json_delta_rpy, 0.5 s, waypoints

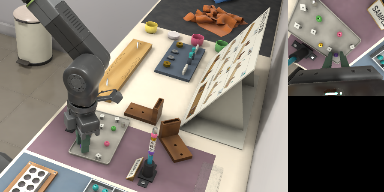R 579 -97 839, 0 0 -100, 68 -73 0, 24. Camera 849 -772 1571, -14 78 -61, 96 26 11

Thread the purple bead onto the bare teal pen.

{"arm": {"position": {"x": 0.2, "y": -0.3, "z": -1.5}, "rotation": {"roll": 0.0, "pitch": 0.1, "yaw": 0.0}, "grip": 0.16}}
